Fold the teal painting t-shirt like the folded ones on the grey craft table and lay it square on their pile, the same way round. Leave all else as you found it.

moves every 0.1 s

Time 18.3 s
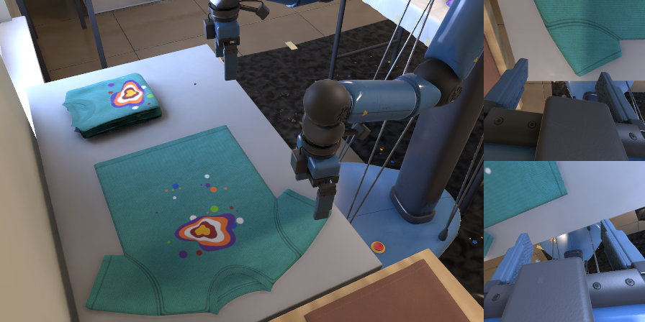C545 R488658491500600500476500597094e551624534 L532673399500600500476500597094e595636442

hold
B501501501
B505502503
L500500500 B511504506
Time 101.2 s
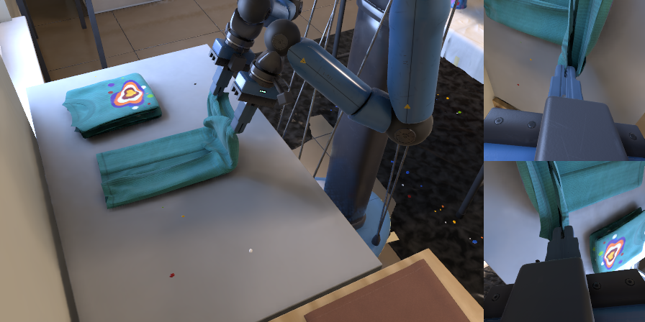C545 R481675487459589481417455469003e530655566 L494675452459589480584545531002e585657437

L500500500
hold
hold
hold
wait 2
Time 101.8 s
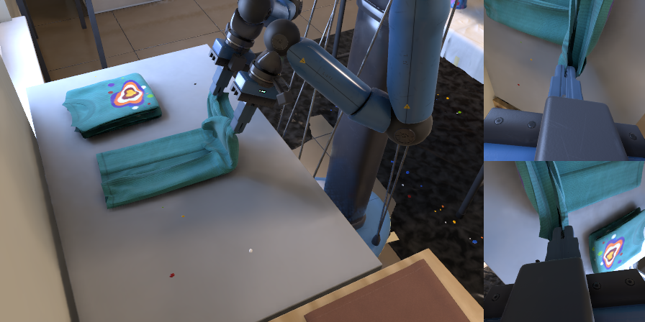C545 R481675487459589481417454469003e530655567 L494675452459589480584546531002e585657437

hold
hold
R494494498499500501500 L494494498500500502500
R487488496499500502500 L487488496499500503500
R481483495499501504500 L481483495498500503500
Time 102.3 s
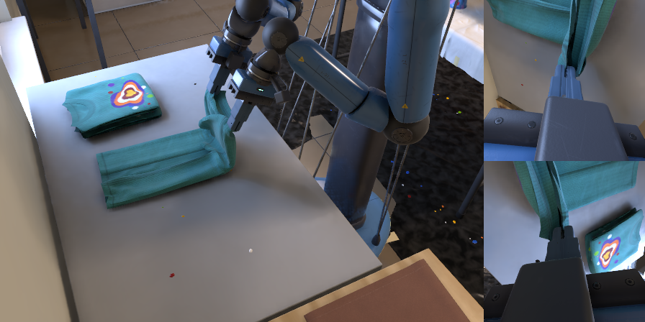C545 R478672486458588480417453469003e530656564 L492672451457588480583547530002e583658438

R477481494498501505500 L476481494498500504500
R475482493498500505500 L475482493498500505500
R475484493498500505500 L475484493498500505500
R476488493498500505500 L476488493498500505500
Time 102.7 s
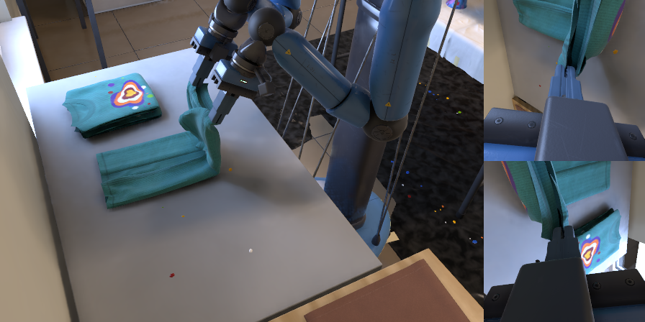C545 R467665483451584478421447471003e528658555 L481665449451584478579553529002e573659442

R477493494498500505500 L476493494498500505500
R476496494499500502500 L476497494499500502500
R476499494500500499500 L476498494500500499500
R476501493501500498500 L477500493501500498500
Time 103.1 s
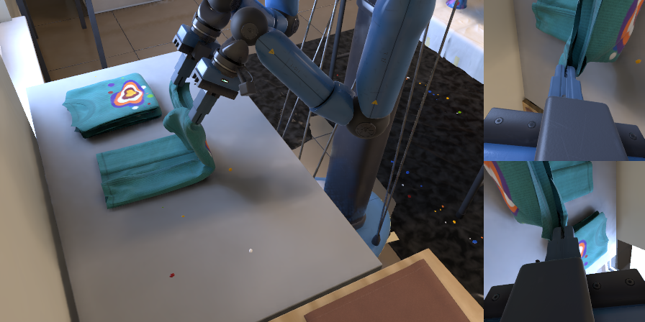C545 R457663480449583476422444472003e525659547 L470663446449583476578556528002e564659445

R477501493501500498500 L477501493501500498500
R478501494501501498500 L477501494501500498500
R479501495501500498500 L478501495501500498500
R482501496 L482501496501500499500
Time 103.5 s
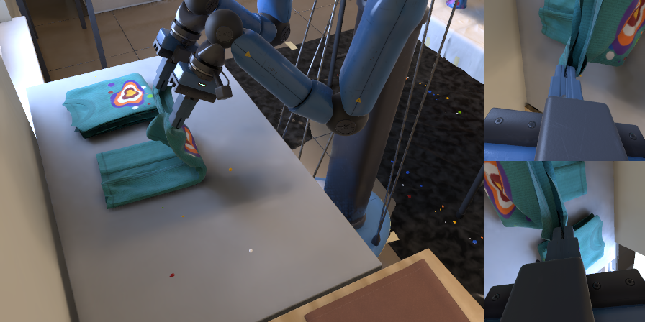C545 R447663477452585478420448471003e518659539 L460663443452585478580552529002e553658446

R487502497500500499500 L487501497
R493501498 L494501498500500500500
hold
hold
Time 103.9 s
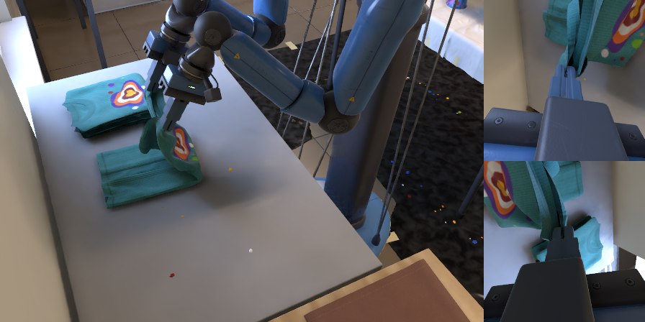C545 R443664476453586478419449471003e516659537 L456664442453586478580552530002e550658446

hold
hold
hold
hold
hold
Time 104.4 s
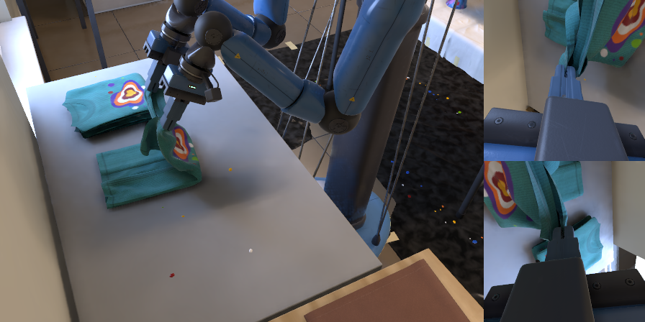C545 R443664476453586478419448471003e516659537 L456664442453585478580552530002e550658446

hold
hold
R490502499501500498500 L490502499501500498500
R480504498503500496500 L479504498502500495500
R471507496504500493500 L470508496504500493500
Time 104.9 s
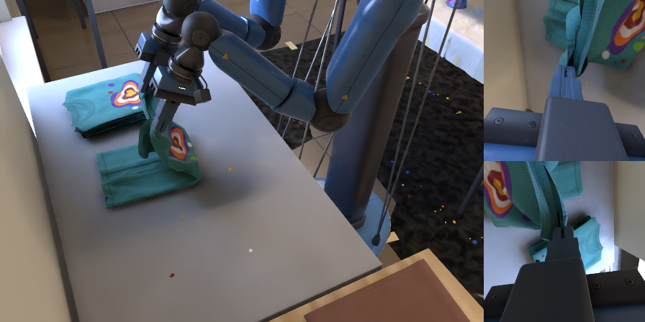C545 R437665476457588481417453469003e512659533 L450665442457588480583547531002e544657446

R466511495504500492500 L466511494504500492500
R467512494504500492500 L468512493504500491500
R472513493504500492500 L472513493504500491500
R478514492504500492500 L477515493504500492500
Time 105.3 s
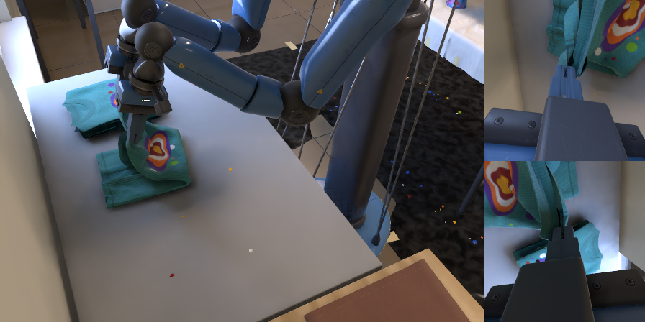C545 R423672473470594486412467467003e498655524 L436671438470594486588533533002e528651445

R481516491504500492500 L481516491504500492500
R484519490504500492500 L484518491504501492500
R486521490504500492500 L486521490504500492500
R487522491504501492500 L488523490504500492500
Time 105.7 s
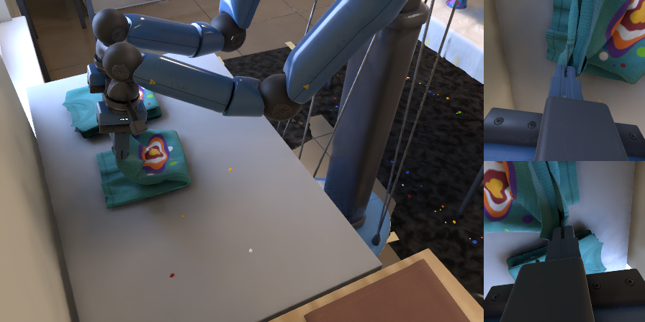C545 R416681469482598493408481465003e489650518 L429681434483598492592519535002e517645442

R489523490503501492500 L489523490504500493500
R492525488503500493500 L492525488503500493500
R495527486503499494500 L494527486503500493500
R496525487503500494500 L496525487503500494500
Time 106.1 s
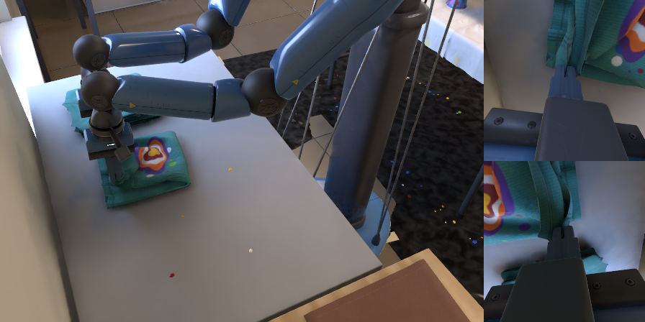C545 R413692463493600498407493464003e481645512 L425692429494600497593507535002e509639439

R497522490502500495500 L497522490503500495500
R498518494501500496500 L498519494502500496500
R498515497501500497500 L498514497501500498500
R499510499501500498500 L499509499501500499500
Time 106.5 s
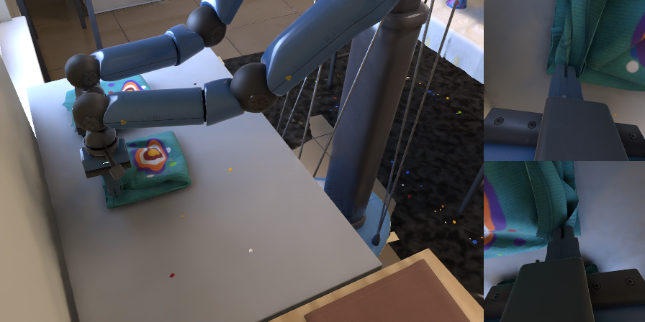C545 R412700461499600500407499464003e477641508 L424700426499600500594501535002e504634436

R500505500 L500506500500500499500
R500502500 L500503500500500499500
L500500500
hold
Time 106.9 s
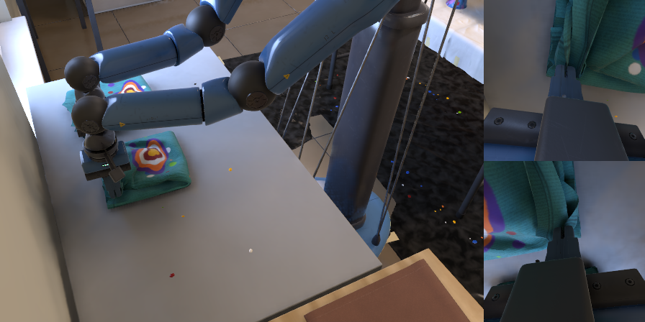C545 R411701461499600500407499464003e476640508 L424701426500600500593500535002e503633436

hold
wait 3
R502493501499500501500 L502493500499500501500
R504485502498500503500 L504485501498500503500
R507478503498500505500 L508478502497500505500
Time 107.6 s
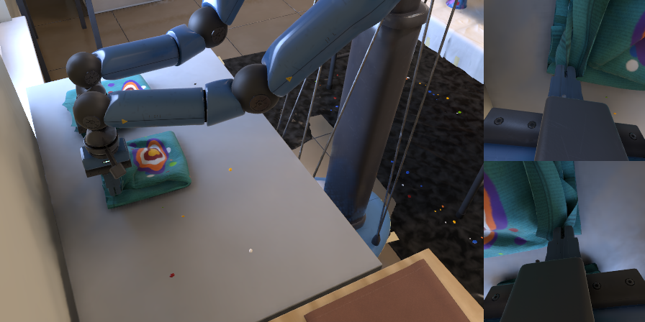C545 R412698461497600499407497464003e478642510 L425698426497600499593503535002e506636437

R509474504497500506500 L511473502497500506500
R511473504497500507500 L513472503497500507500
R512474505497500507500 L513474504496500507500
R513475505496500507500 L515475504496500507500
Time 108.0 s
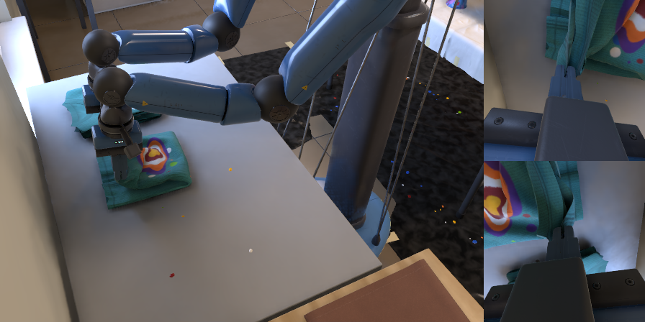C545 R417686463486599494408485465003e486648514 L430686427486599494593515535002e516644439

R515475506496500508500 L516475504496500508500
R518475508496500509500 L518475506496500509500
R520475509496500509500 L521475507496500509500
R522476510496500509500 L523476508496500509500
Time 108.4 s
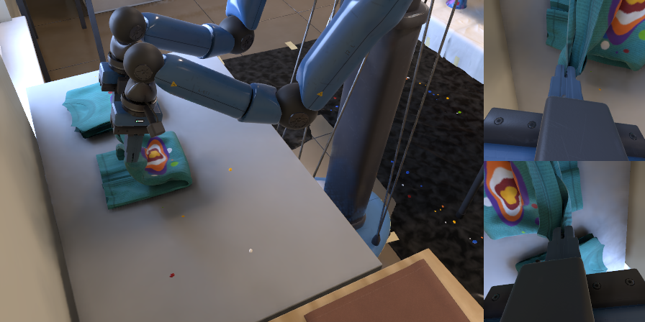C545 R423677466475596488410472466003e495653520 L437676430475596489590528534002e527650442

R523478511496500509500 L524479507495500509500
R523483510496500509500 L524483507495500509500
R522487510496500509500 L523486508496500509500
R522490510497500507500 L523490508497500507500
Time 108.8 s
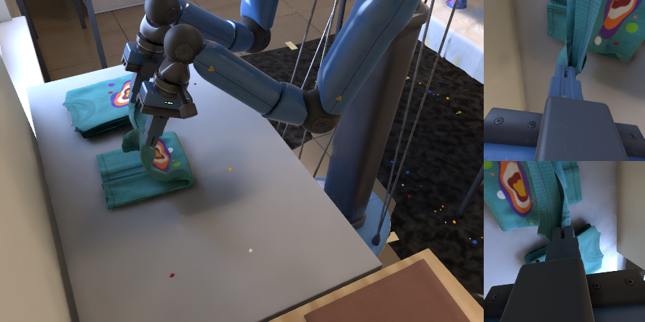C545 R434668470462591482415458468003e507657528 L448668433462591482585542531002e541656444

R523492510498500505500 L524493508497500505500
R524495510498500504500 L525495508498500504500
R523496511498500504500 L525496508498500504500
R523496511498500504500 L524496508498500504500
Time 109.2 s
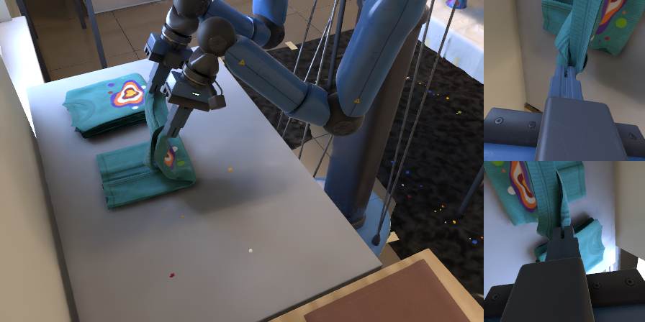C545 R445664475454586478419449470003e516659537 L460664437454586479581551529002e553658445

R523496510498500505500 L524496508498500504500
R523498510498500504500 L523498508498500504500
R522500509499500503500 L522500507498500503500
R521502509 L521502507499500501500
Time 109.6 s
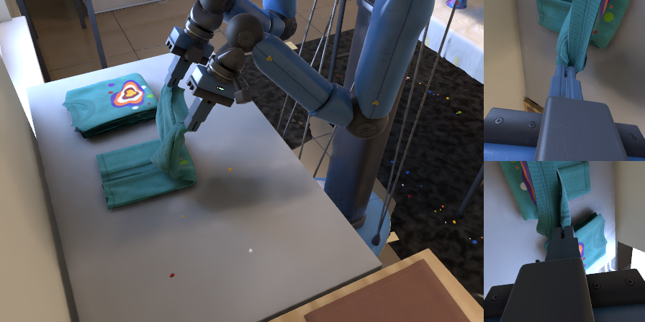C545 R456663480449583476422444472003e525659547 L470663441449583476578556528002e566659444

R520505508500500499500 L521505507501500499500
R519509508 L520509507
R518511508501500499500 L518511507500500499500
R515510506501500499500 L515510505500500499500
